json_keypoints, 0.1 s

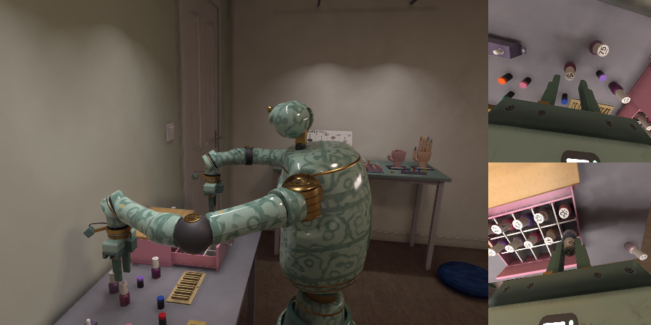R 459 -146 143, 1 0 -100, 1 -100 0, 20. L 603 323 110, 0 1 -100, 1 -100 -1, 37. Base. Camera 97 1113 661, 17 -96 -23, -98 -18 1
{"right": {"points": [458.1, -146.1, 262.8, 458.7, -126.1, 142.8, 459.2, -165.7, 142.7]}, "left": {"points": [602.9, 322.4, 229.6, 603.0, 294.9, 109.4, 602.2, 351.5, 109.8]}, "base": [0.0, 0.0, 0.000]}

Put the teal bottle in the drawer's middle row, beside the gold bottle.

{"right": {"points": [457.3, -146.2, 256.6, 458.1, -135.5, 136.7, 458.4, -155.5, 136.6]}, "left": {"points": [602.8, 322.0, 229.9, 603.0, 294.5, 109.7, 602.2, 351.1, 110.1]}, "base": [-0.1, 0.0, 0.000]}
